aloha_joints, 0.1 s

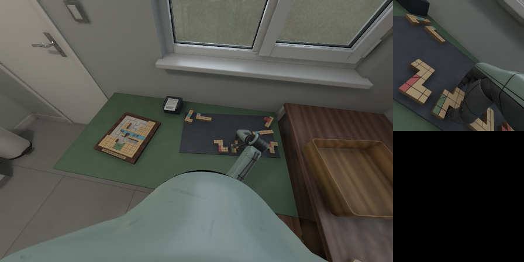R joints 33 10 108 22 -88 -34, 555 -203 30, 0 0 -100, 100 10 0, 41, tips 19 15 149, 20 97 150, 8 53 90, -13 48 80. Torso joints 544. Base. Camera 102 9 781, 57 7 -82, 13 -99 0
[0.584, 0.170, 1.893, 0.390, -1.535, -0.587, 0.36, 0.019, 0.015, 0.149, 0.020, 0.097, 0.150, 0.008, 0.053, 0.090, -0.013, 0.048, 0.080, 0.544, 0.000, 0.000, 0.000]

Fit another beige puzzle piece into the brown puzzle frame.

[0.585, 0.168, 1.892, 0.390, -1.531, -0.589, 0.35, 0.019, 0.016, 0.149, 0.020, 0.096, 0.150, 0.008, 0.053, 0.090, -0.013, 0.048, 0.079, 0.544, 0.000, 0.000, 0.000]
